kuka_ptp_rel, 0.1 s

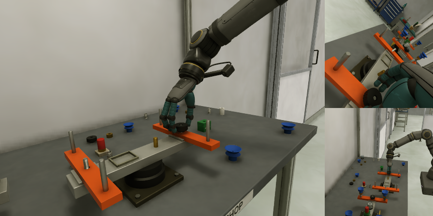R joints 19 25 25 98 32 59 -101, 468 120 98, 1 0 -100, 3 100 0, 38, tips 12 14 104, 18 65 106, 3 65 105. Torso joints 519. Base. Camera 159 423 247, 76 -61 -23, -64 -77 -6

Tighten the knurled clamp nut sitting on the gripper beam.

PTP_REL {A1 -1.64, A2 3.97, A3 0.84, A4 -5.90, A5 -4.22, A6 6.84, A7 -5.02}
